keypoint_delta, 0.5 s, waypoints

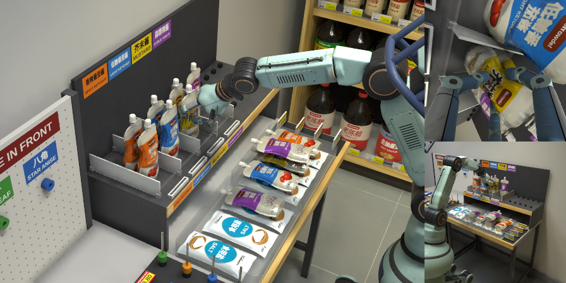R -17 941 1394, -56 75 36, -64 -66 40, 43, tips 0 -19 146, 24 12 147, -37 20 147. Base. Camera 1214, 3 60 80, 100 -4 0

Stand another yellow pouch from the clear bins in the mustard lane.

R501499506516512490496499502t500483500i509508499m509497499 B500500500
